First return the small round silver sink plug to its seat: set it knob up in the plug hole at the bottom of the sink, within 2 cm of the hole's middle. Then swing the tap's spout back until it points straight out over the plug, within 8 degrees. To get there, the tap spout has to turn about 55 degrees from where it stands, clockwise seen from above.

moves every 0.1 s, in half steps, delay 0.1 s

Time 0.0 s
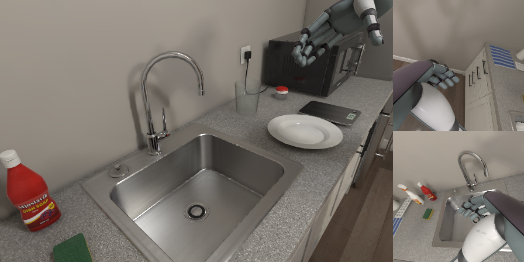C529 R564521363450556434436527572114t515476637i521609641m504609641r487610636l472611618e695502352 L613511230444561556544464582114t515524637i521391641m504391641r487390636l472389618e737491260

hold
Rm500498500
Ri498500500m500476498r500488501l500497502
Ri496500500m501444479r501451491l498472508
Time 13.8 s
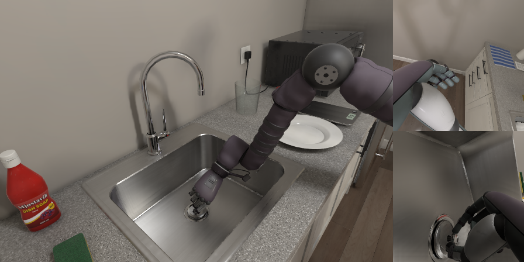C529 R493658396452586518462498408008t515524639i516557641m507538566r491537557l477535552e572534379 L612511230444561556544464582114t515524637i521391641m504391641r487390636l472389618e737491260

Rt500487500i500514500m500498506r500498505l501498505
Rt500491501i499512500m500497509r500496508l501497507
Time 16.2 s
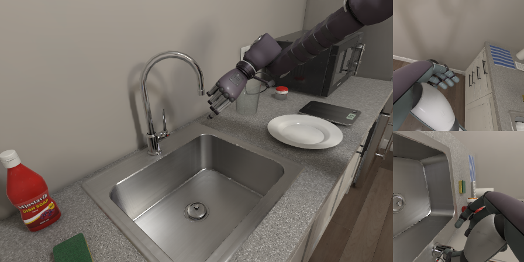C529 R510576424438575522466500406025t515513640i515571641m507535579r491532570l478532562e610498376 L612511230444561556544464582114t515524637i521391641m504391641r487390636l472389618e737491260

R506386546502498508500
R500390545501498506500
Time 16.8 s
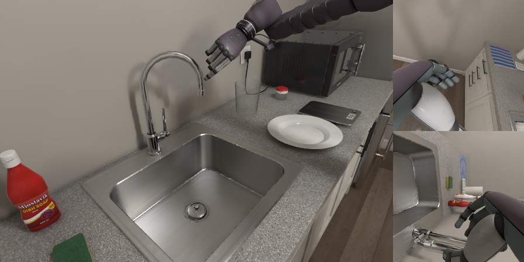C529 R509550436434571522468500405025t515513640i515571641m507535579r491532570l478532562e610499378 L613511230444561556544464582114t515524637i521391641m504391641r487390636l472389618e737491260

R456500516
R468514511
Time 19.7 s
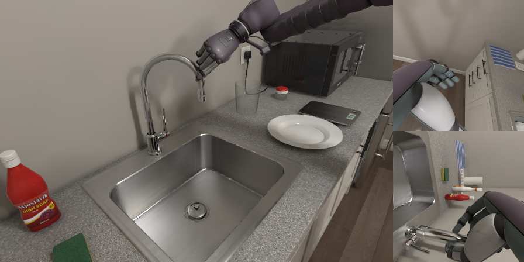C529 R502550425437571532456500410007t516524639i515557640m507536568r491535559l478534553e615495374 L613511230444561556544464582114t515524637i521391641m504391641r487390636l472389618e737491260

R485498436500516500500
R482498437500516500500
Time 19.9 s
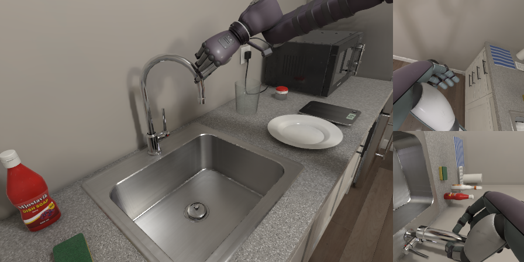C529 R501550420438571534451500413007t516524639i515557640m507537566r491536558l477535552e619493373 L613511230444561556544464582114t515524637i521391641m504391641r487390636l472389618e737491260

R478498437500516500500
R474498440500516500500
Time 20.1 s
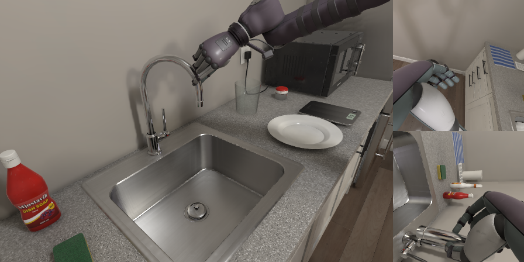C529 R499550415440571538447500415007t517524639i515557640m507537566r491536558l477535552e622492372 L613511230444561556544464582114t515524637i521391641m504391641r487390636l472389618e737491260

R470498441500516502500
R467500444500516502500t497515497m500501500l500501500
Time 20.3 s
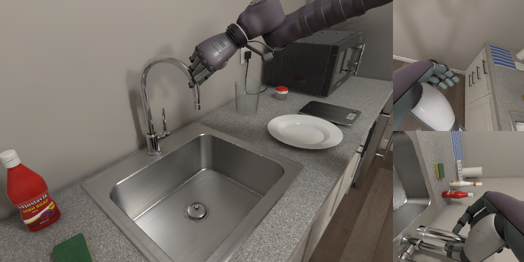C529 R497550410442571541443500418007t518524639i515557640m507537566r491536558l477535552e624492371 L613511230444561556544464582114t515524637i521391641m504391641r487390636l472389618e737491260

R466500448500516502500
R467500454500514500500
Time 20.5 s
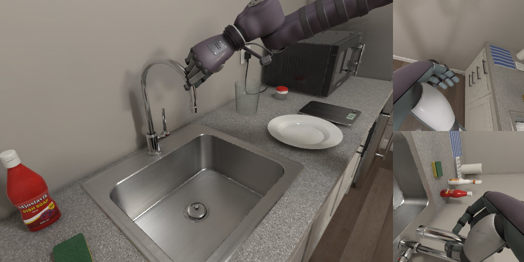C529 R495550405444571543439500421007t518525639i515557640m507537566r491536558l477536552e624491371 L613511230444561556544464582114t515524637i521391641m504391641r487390636l472389618e737491260

R469500464500512500500
R476500477500508500500
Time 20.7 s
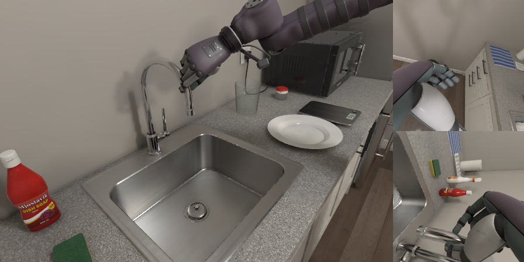C529 R492550401446571546435500424007t517525639i515557640m507538566r491536558l477536552e624491370 L613511230444561556544464582114t515524637i521391641m504391641r487390636l472389618e737491260

R485500487
hold
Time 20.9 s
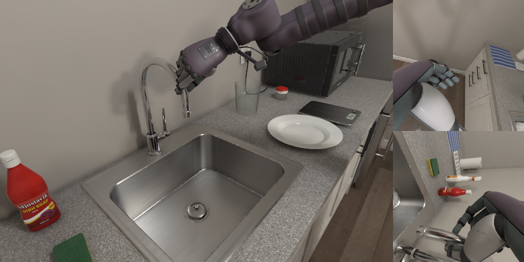C529 R490550398447571547433500425007t517525639i515557640m507538566r491536558l477536552e623491370 L613511230444561556544464582114t515524637i521391641m504391641r487390636l472389618e737491260

Rt496514497i502484494
R497500505
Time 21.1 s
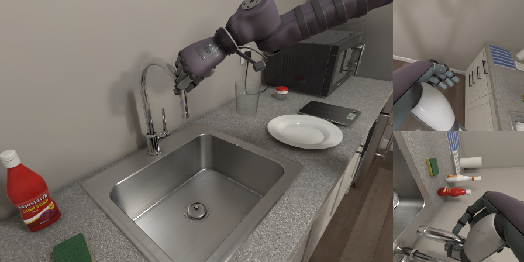C529 R490550398448571547433500426007t517525639i515557640m507538566r491536558l477536552e623491370 L613511230444561556544464582114t515524637i521391641m504391641r487390636l472389618e737491260

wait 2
Rt497508498i501492497
Rt500501500i500499500
Rt500498500i500502500
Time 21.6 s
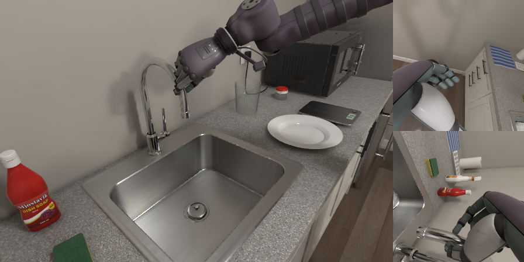C529 R490550397448571547433500426008t517524639i515556640m507538566r491536558l477536552e622492370 L613511230444561556544464582114t515524637i521391641m504391641r487390636l472389618e737491260

Rt500496500i500504500
Rt499495500i500507500m500499503r500499502l500499502
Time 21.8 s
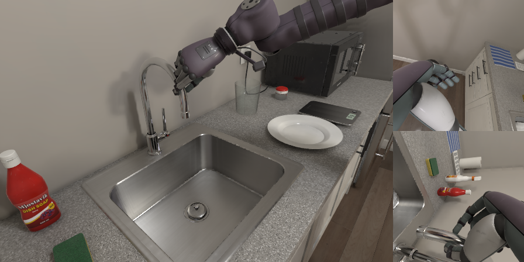C529 R490550398447571547433500426011t517522640i515558641m507538566r491536558l477536552e622492370 L613511230444561556544464582114t515524637i521391641m504391641r487390636l472389618e737491260

Rt498496500i500506500m500499507r500498506l501497506
Rt498499500i500503500m500499507r500496508l501497507
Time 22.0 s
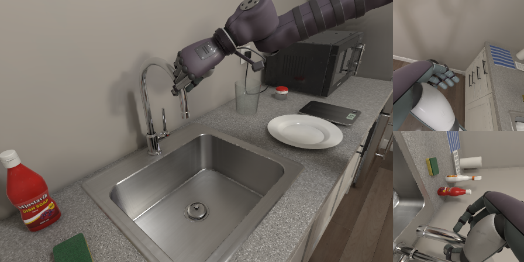C529 R489550398447571547433500426016t517519640i515563641m507537568r491535559l477535554e622492370 L612511230444561556544464582114t515524637i521391641m504391641r487390636l472389618e737491260

Rm500499507r500498508l501498506
R506494499t499491500i500510500m500499506l500499504
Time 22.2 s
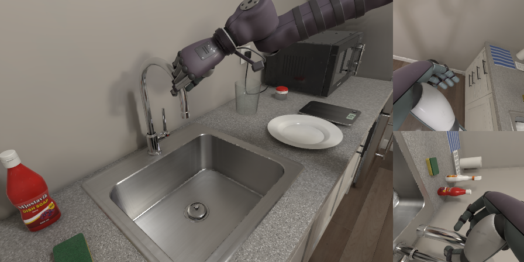C529 R489550398447571547433500426017t515519640i515565641m507536573r491533565l478533559e622492370 L612511230444561556544464582114t515524637i521391641m504391641r487390636l472389618e737491260

R511486493t500481500i500520500m500499505r500500503
R521474485t500483500
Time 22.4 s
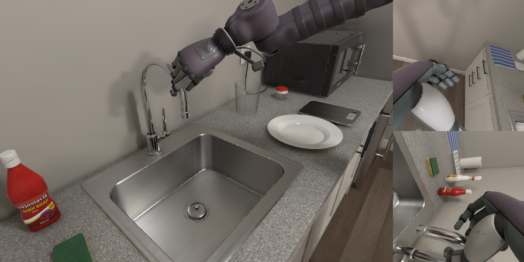C529 R490550398447571547433500426025t515513640i515571641m507535577r491533569l478532561e622492370 L612511230444561556544464582114t515524637i521391641m504391641r487390636l472389618e737491260

R531460474l500500501
R541448464
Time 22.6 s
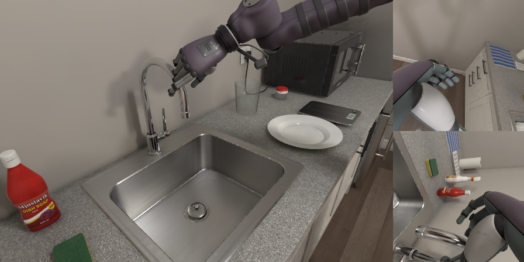C529 R491548397447571547433500425043t515501640i515583641m507535579r491532569l478532562e624491370 L612511230444561556544464582114t515524637i521391641m504391641r487390636l472389618e737491260

R548436458e554482475
R551432456m500500501r500500501
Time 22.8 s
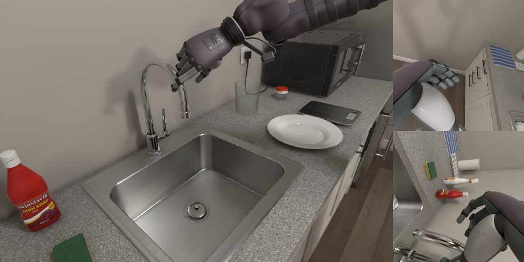C529 R494543394447571547433500426045t515500640i515584641m507535579r491532569l478532563e627490369 L612511230444561556544464582114t515524637i521391641m504391641r487390636l472389618e737491260

R550436458
R541446464
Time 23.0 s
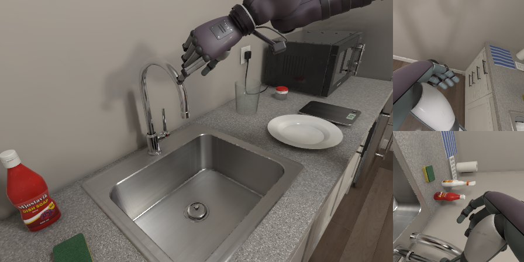C529 R499537390447570547433500426045t515499640i515584641m507535580r491532570l478532563e632488367 L612511230444561556544464582114t515524637i521391641m504391641r487390636l472389618e737491260

R531460474
R519474483
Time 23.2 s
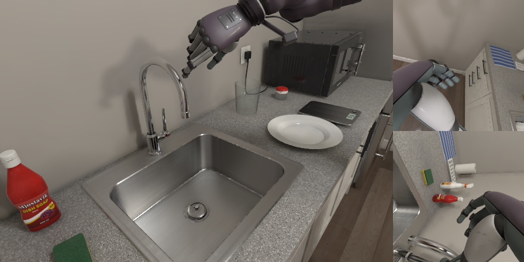C529 R502533387447570548433500426045t515499640i515584641m507535580r491532570l478532563e636487364 L613511230444561556544464582114t515524637i521391641m504391641r487390636l472389618e737491260

R510486491
hold
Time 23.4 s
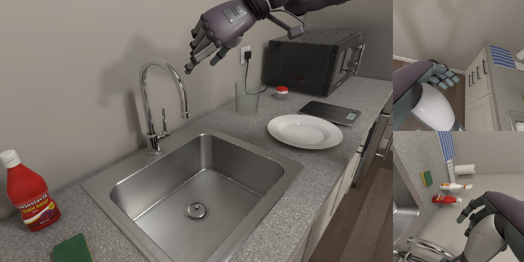C529 R504531385447571547433500426045t515499640i515584641m507535580r491532570l478532563e638487363 L613511230444561556544464582114t515524637i521391641m504391641r487390636l472389618e737491260

hold
hold
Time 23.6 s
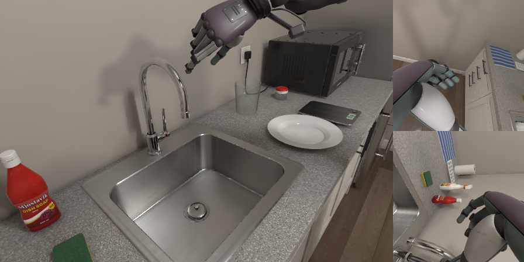C529 R504531385447571547433500426045t515499640i515584641m507535580r491532570l478532563e639487363 L613511230444561556544464582114t515524637i521391641m504391641r487390636l472389618e737491260

hold
hold
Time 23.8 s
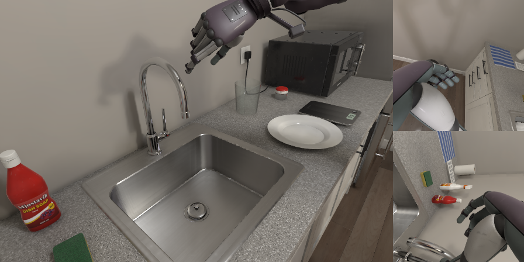C529 R504531385447571547433500426045t515499640i515584641m507535580r491532570l478532563e639487363 L613511230444561556544464582114t515524637i521391641m504391641r487390636l472389618e737491260

hold
hold
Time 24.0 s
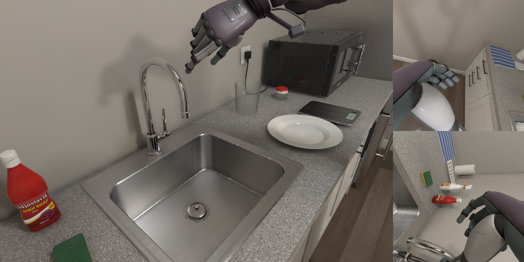C529 R504531385447571547433500426045t515499640i515584641m507535580r491532570l478532563e639487363 L613511230444561556544464582114t515524637i521391641m504391641r487390636l472389618e737491260

hold
hold
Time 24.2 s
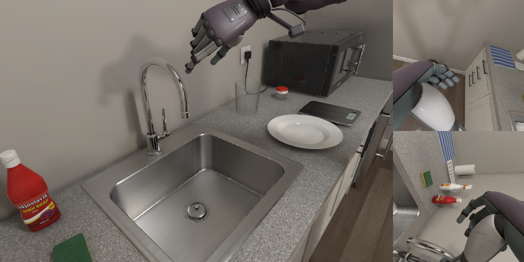C529 R504531385447571547433500425045t515499640i515584641m507535580r491532570l478532563e639487363 L613511230444561556544464582114t515524637i521391641m504391641r487390636l472389618e737491260

done
